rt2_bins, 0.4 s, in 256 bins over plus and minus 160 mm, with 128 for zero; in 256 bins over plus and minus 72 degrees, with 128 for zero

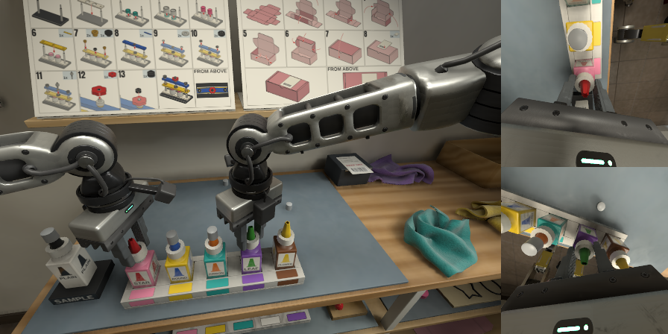R 396 -47 123, -1 0 -100, 54 -84 -1, 33. L 395 168 124, 0 1 -100, -95 31 0, 33. Base. Camera 129 -12 452, 84 -11 -53, -13 -99 0

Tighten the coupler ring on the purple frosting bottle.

0 128 128 128 128 128 37 196 128 129 127 128 128 38 194 128 128 128
